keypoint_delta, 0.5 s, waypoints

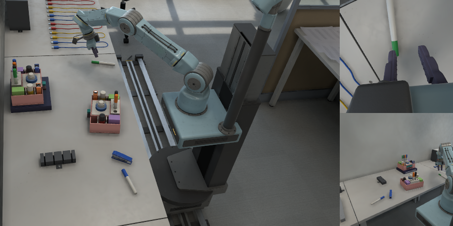R -205 1232 1758, 40 91 -7, 12 -13 -98, 36. Base. Camera 1313, 11 67 73, 99 -16 0

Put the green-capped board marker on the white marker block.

R494516506510492522500507520 B500500500
